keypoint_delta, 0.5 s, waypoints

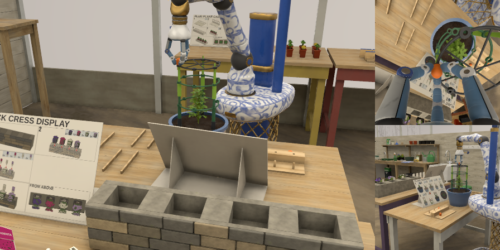R -32 348 1490, -2 100 0, 99 1 -17, 15, tips 0 -17 146, 14 7 145, -12 6 145. Base. Camera 769, 0 39 92, 100 0 0

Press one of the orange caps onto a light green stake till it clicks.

R499495500515501498487500503t500513494i484491492m514492492
